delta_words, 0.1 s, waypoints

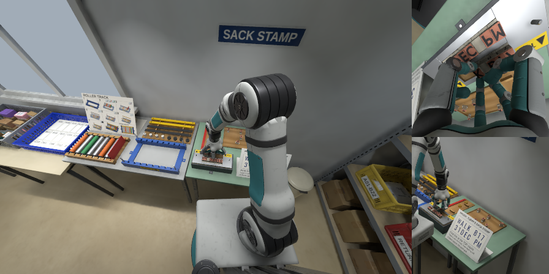R 56 756 473, 6 100 0, 16 -1 99, 16, tips 0 -23 146, 26 -9 109, 6 10 147, -8 10 147, -26 -8 108. Base. Camera 851, 0 78 62, 100 0 0

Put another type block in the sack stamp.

R up 1 tipaway 0 close 15t500503498i500500501m500499498r500500498l500500500 B500500500
